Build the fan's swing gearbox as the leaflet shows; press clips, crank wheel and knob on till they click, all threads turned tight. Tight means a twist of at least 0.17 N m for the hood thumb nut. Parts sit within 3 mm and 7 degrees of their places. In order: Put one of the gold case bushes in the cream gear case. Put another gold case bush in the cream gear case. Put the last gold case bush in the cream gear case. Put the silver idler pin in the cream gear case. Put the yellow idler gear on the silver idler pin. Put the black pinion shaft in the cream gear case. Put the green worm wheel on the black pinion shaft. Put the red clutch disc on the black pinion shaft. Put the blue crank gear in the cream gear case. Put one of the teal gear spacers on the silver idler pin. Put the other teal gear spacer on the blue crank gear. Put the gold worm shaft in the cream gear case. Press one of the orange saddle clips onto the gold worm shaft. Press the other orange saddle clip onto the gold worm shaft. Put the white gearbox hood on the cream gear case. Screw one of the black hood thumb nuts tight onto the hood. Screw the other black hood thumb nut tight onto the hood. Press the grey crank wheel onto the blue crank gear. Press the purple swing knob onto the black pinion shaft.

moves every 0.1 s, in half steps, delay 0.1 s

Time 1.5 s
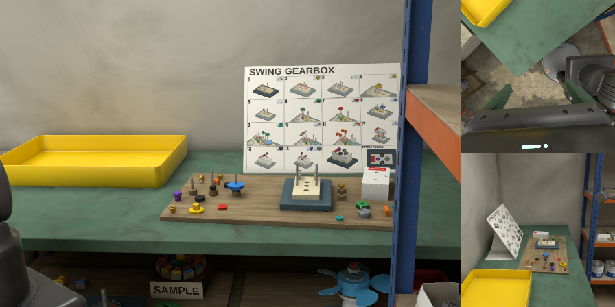C517 R352535502500600500578500437110e400456425

hold
B502496500
B506487500
R504498499 B511474500
B517461500
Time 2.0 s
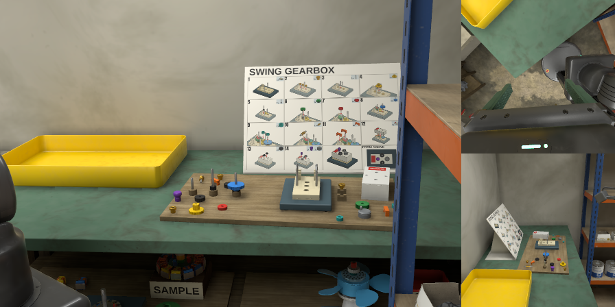C517 R357536500500600500578500437110e406456423

B521452500
B524446500
B525444500
B524446501
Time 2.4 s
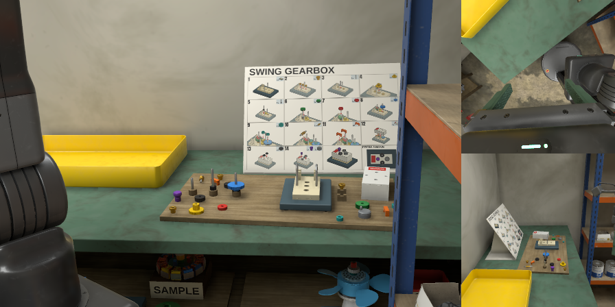C517 R382535494500600500578500437110e429456417

B522451501
B519458500
B514468500
B508481500
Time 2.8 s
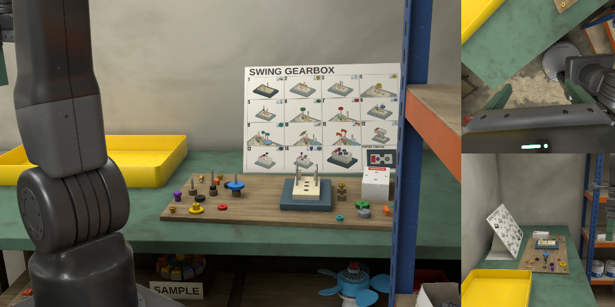C517 R402535489500600500578500437110e449456412

hold
hold
hold
hold
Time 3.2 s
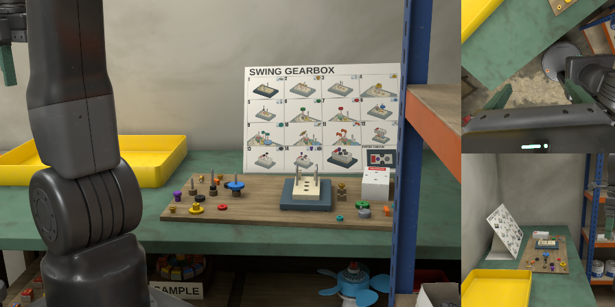C517 R402535488500600500578500437110e450456412

hold
R521500506500498500500
R544502514500494500500
R573502522500492500500
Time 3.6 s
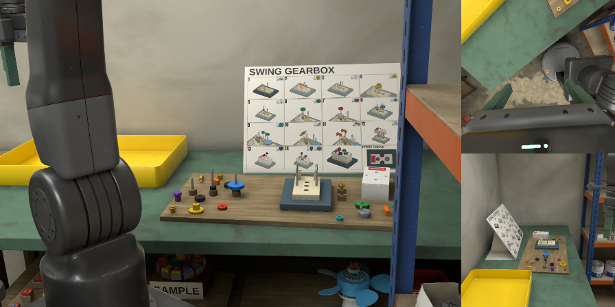C517 R407536490500600500579500439110e450456411

R591502530500490500500
R603502534500488500500
R606504535500488500500
R608504535501488498500
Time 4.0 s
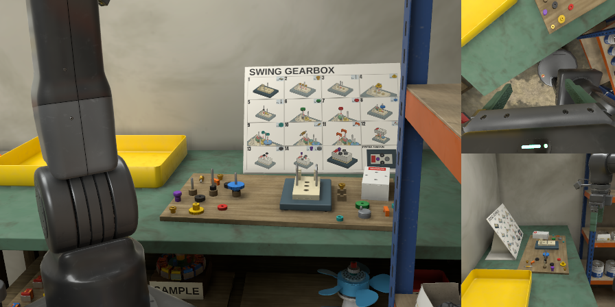C517 R428536496499600500584501446110e449456409

R608504535501486498500
R608504535501486498500
R610504536501488498460
R610502536501488498460
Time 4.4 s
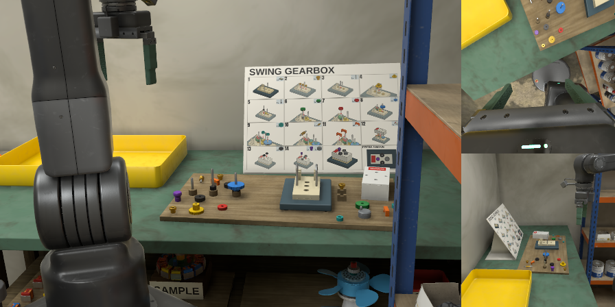C517 R451537504499600500589501454110e445456415

R608502535501486498460
R608504535501486498500
R608504537501488498460
R608504537501488498460
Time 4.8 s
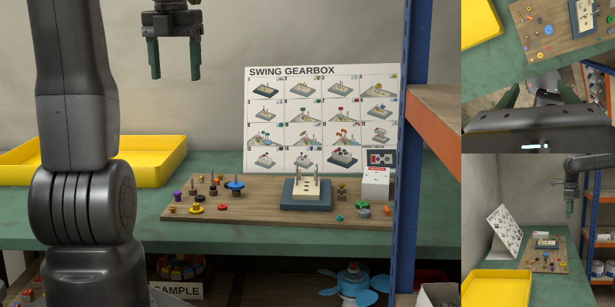C517 R474538512499600500593501463059e446456427

R608504535501488498466
R608504535501488498500
R608502535501486498500
R606502535500486500500
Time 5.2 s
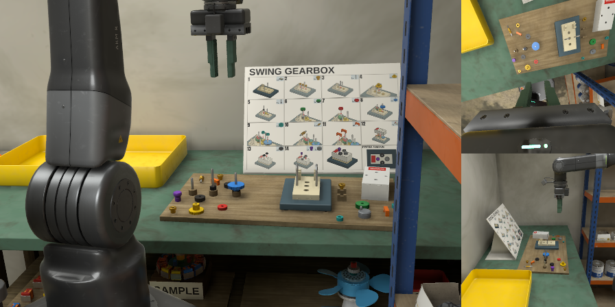C517 R497539519499600500596501472025e453459441

R603504534500488500500
R589504530501490498500
R571502522501492498500
R550500515501494498500
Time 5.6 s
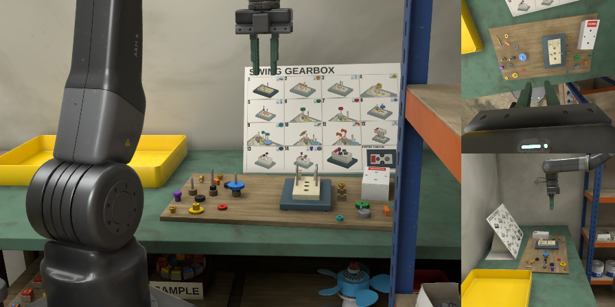C517 R516539526499600500598501480025e462463453

R533500508501496498500
R514498502
R502500499
R498500499
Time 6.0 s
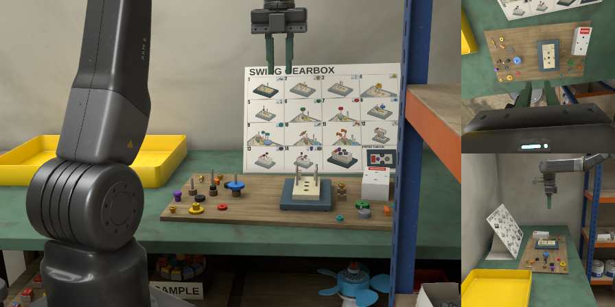C517 R521540527500600500598500482025e465464455

hold
hold
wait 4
R497496495
hold
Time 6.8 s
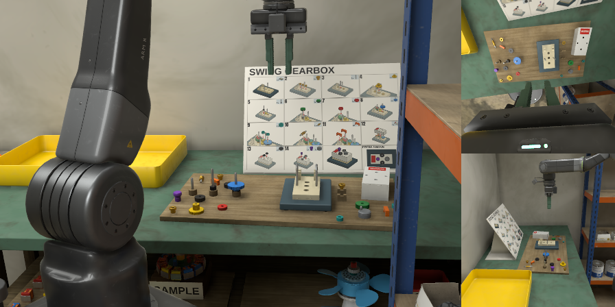C517 R521540527500600500598500482025e465464455

hold
hold
R502496501500496500500
R508498502500490500500
R518518503500480500500
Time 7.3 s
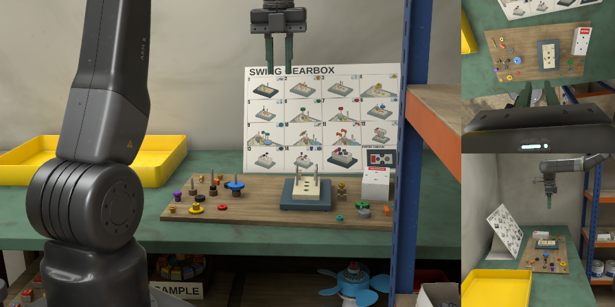C517 R521539527500600500599500484025e465465456

R527542506500472500500
R533558510500466500500
R536564511500462500500
R536564511502462501500
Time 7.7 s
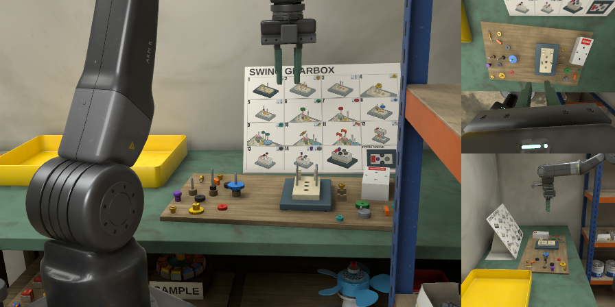C517 R527549530500600500600500506025e470469462

R536564511502462501500
R536564511501462498500
R536564511501462498500
R536564511500462500500
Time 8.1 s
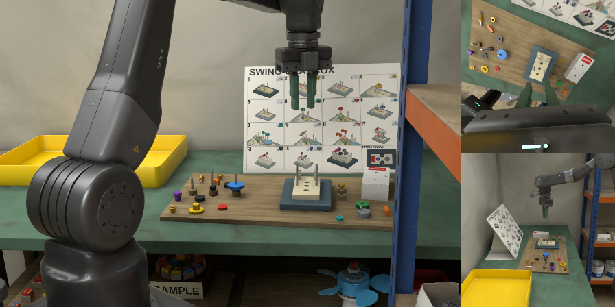C517 R535563532500600500594500534025e477474469

R536564511500462500500
R538566512501462498500
R538564512502460499500
R536564511502460501500
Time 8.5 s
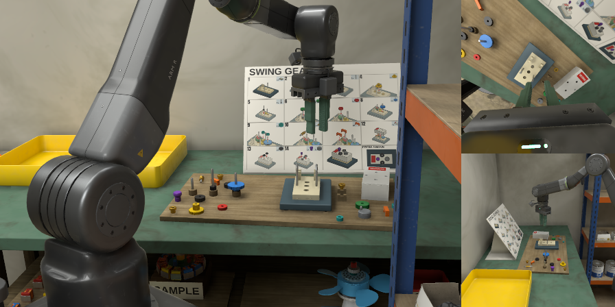C517 R544578535500600500580500559025e485482476

R536564511500462500500
R536564513501462498500
R534562511501464498500
R531554509501468498500
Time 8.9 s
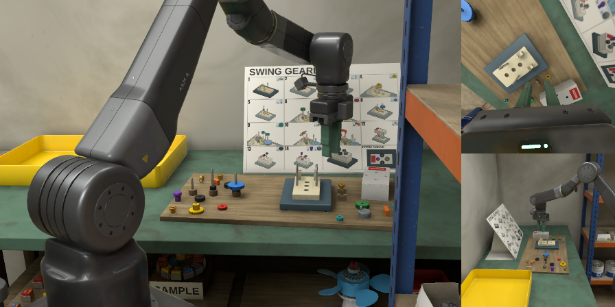C517 R552592538500600500560500580025e492492483

R525546508500474500500
R517532505502482501500
R508522500502490501500
R502510499
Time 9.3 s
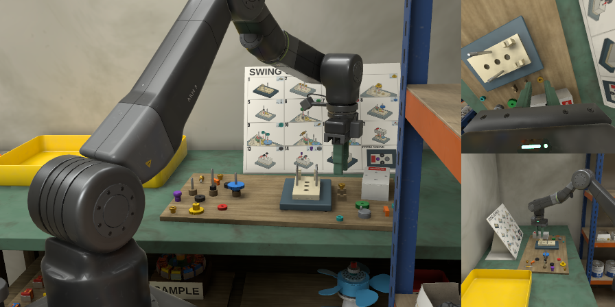C517 R557601540499600500545500589025e496498486

R498502499
hold
hold
R500514500
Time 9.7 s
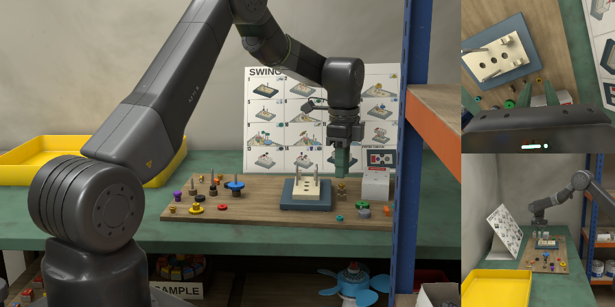C517 R557602540499600500545500589025e496498486

R501530502501500498500
R501532502
R498520501
R498510499
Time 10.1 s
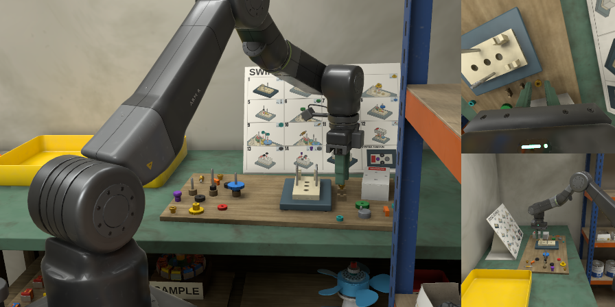C517 R557608540500600500545500590025e497501488

hold
hold
R499498498500500500474
hold
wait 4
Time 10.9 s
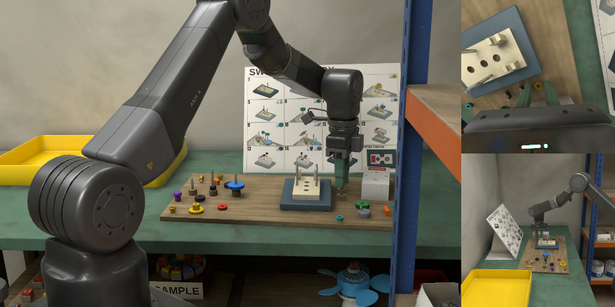C517 R557609540500600500545500590025e498501488

hold
hold
hold
hold
R495476496
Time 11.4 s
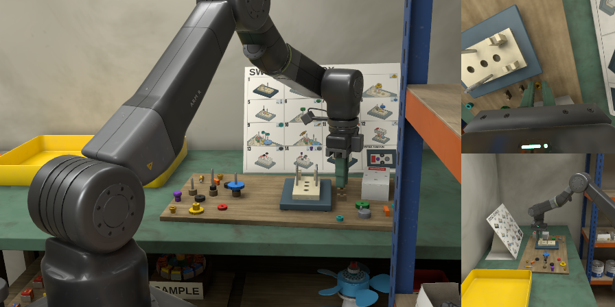C517 R557609540500600500545500590014e498501488

R488452492502502499500
R470438482506508495500
R451436470508512494500
R440432465508514494500
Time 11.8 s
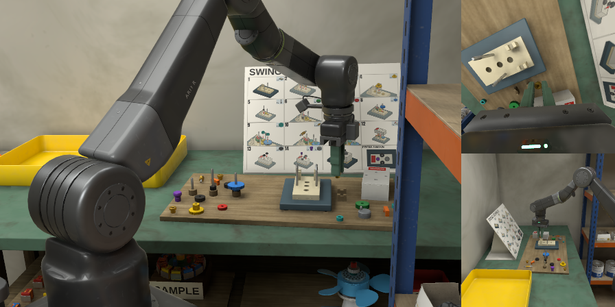C517 R551597537503600504549495587014e491490481

R438434464508516494500
R441446467510514495500
R447462469509512497500
R458494474507510498500
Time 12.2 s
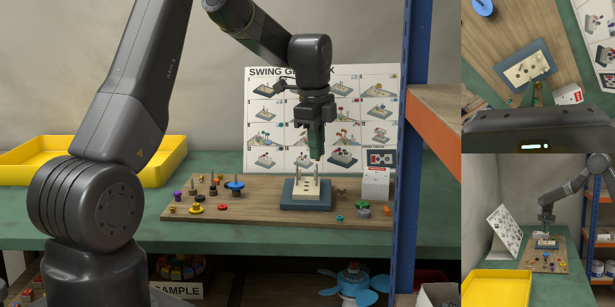C517 R539586530508599511558487581014e479476470

R468526482505508497500
R485548489
R494554494
R499544498
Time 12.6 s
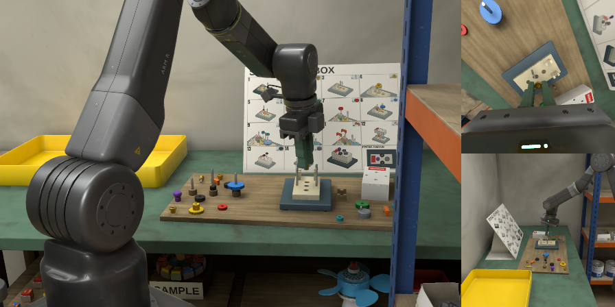C517 R534594528509599512560485578014e479476471

R498528499
R499512498
R499504498
hold
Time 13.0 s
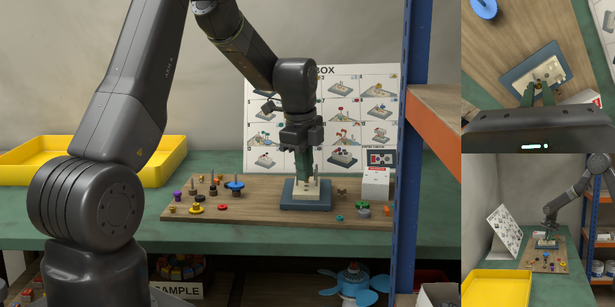C517 R534598527509599512560485578014e480478473

hold
hold
R501506502
R503514505
R503514503
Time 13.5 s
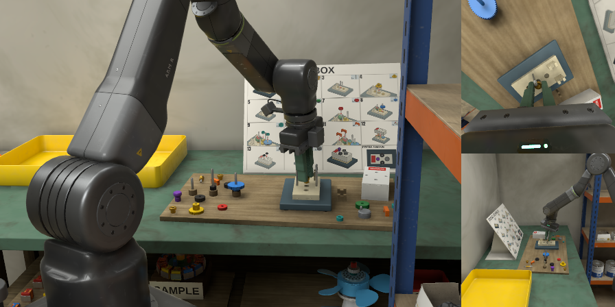C517 R535600528509599512560485578014e480479474

R500508500
R499504498
R497504495
R495504494498502501500
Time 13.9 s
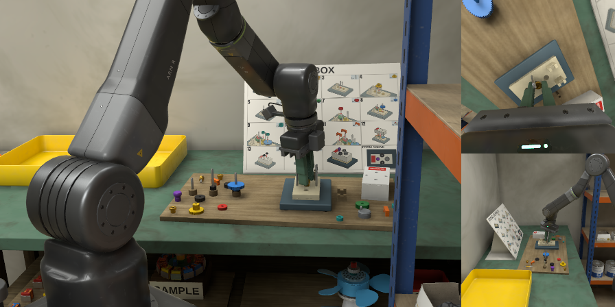C517 R535601528510599513560484578014e481479475

R497504495495502503500
R499504498489500507500
R499504498486500512500
R500508500486500512500
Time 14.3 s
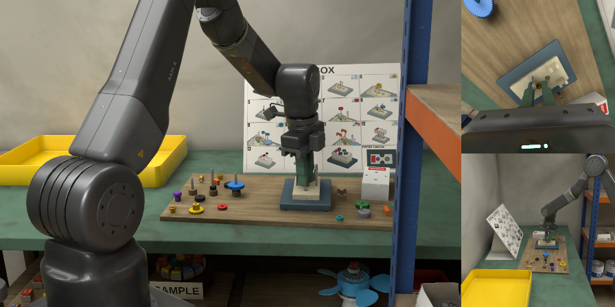C517 R535602528504600505561493579014e482482477

R500506500489500509500
R501502498494500505500
hold
hold
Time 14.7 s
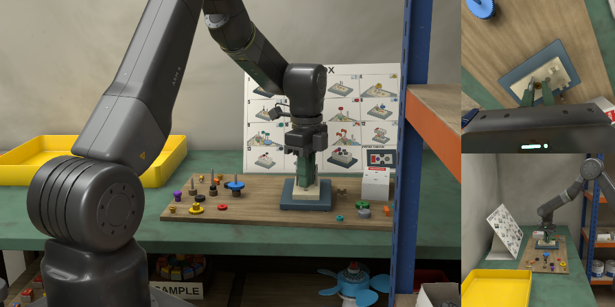C517 R535603528500600500561500579014e484484479

R499500498500500500510
R499500498500500500507
hold
hold
R500500500
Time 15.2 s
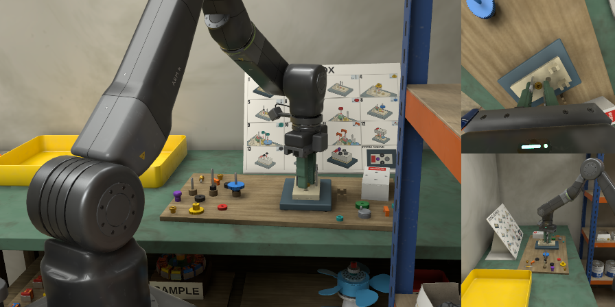C517 R535603528500600500561500579021e484484479

hold
R500484500
R499458498
R499430498
R498408499
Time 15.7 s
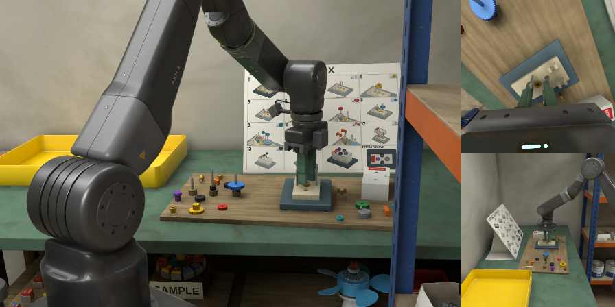C517 R535598528500600500561500579021e482481476

R490406505500506500500
R474422515500514500500
R458458527498522499500
R445494537498532499500
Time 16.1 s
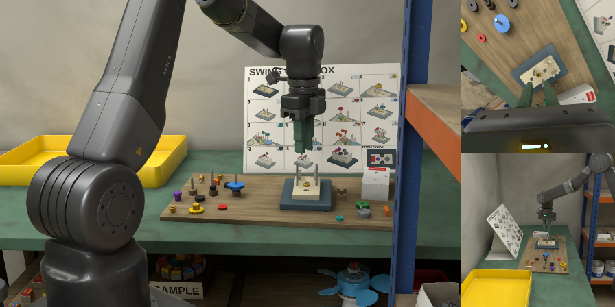C517 R531580531500600501567499574021e476475471

R436520543500538500504
R433530542502538501500
R433532542502538501500
R435532543499538502500
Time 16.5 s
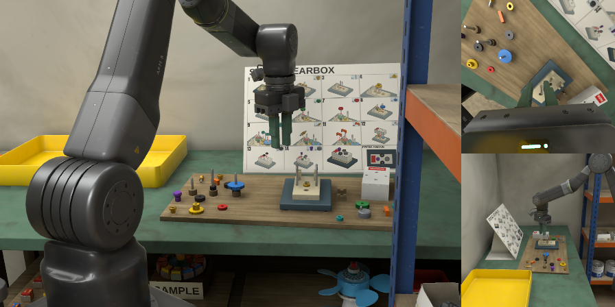C517 R518585540500600500584500554025e470477477

R434532545499538502500
R435532543500538500500
R435530543502538501500
R435530543502538501500
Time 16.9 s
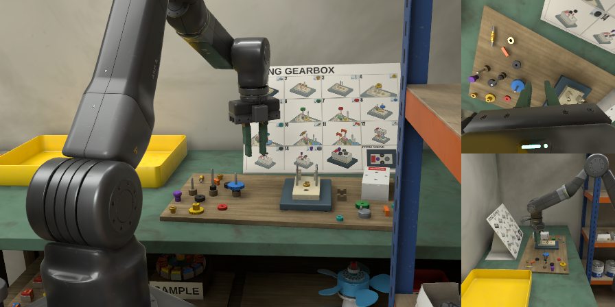C517 R504592550500600500596500528025e465481484

R435530541500538500500
R438530539500536500500
R445526535502532501500
R456520528502526501500
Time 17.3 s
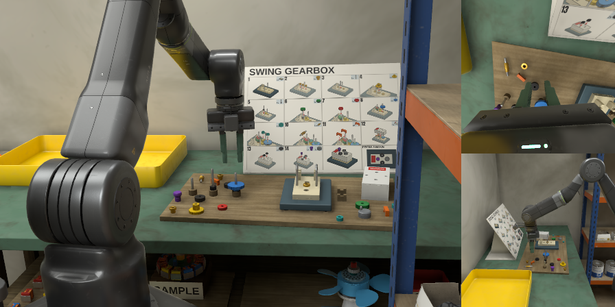C517 R490599559500600500600500500025e459486491

R469516518500518500500
R484514510500510500500
R495510503
hold
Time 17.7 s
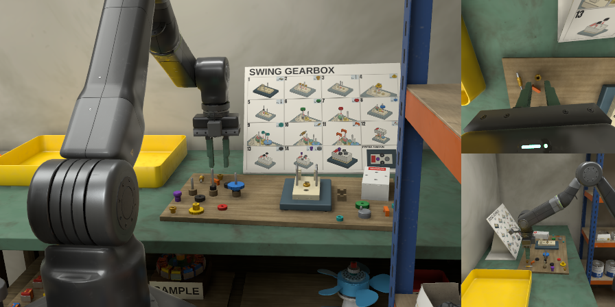C517 R484603563500600500599500489025e457488494

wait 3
R501498498
hold
R502498499
hold
hold
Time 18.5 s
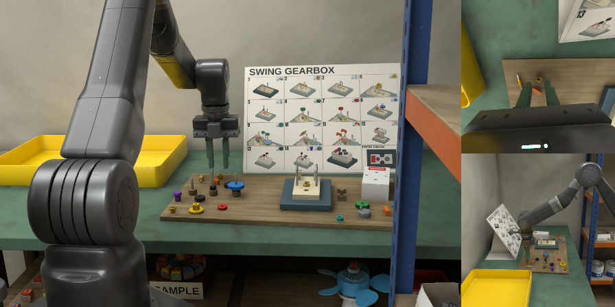C517 R485603563500600500599500489025e457489494

hold
R501514498
R502528499
R502528499
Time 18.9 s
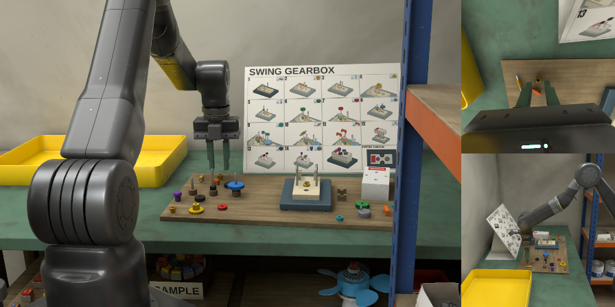C517 R485606564500600500599500489025e457490496

R501518496
R501508496502500501500
R501502498
hold
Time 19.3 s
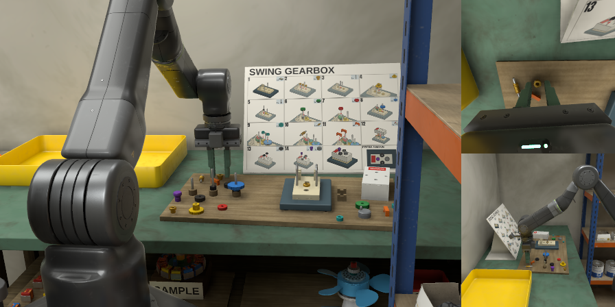C517 R485609563500600500599500489025e458491497

R499498498500500500474
hold
R501498498
hold
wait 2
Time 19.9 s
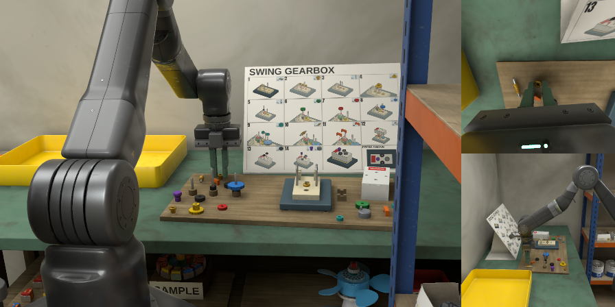C517 R485609563500600500599500489014e458491497

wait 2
R506478494
R517458486
R542456473499502496500
R565468459498502493500
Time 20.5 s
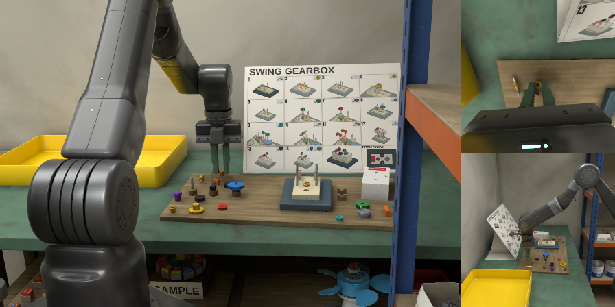C517 R488603562500600500599500489014e459488493

R582476450498502493500
R588478445498504493500
R588476443499504491500
R588476443499502491500
